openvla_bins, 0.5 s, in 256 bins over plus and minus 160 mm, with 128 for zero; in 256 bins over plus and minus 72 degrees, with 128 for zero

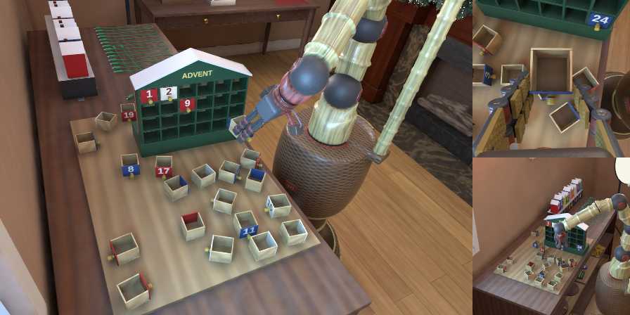R 35 -77 962, -44 35 83, 75 -36 55, 50. Camera 778, 11 -75 -65

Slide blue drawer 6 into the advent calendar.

139 49 186 130 128 129 87
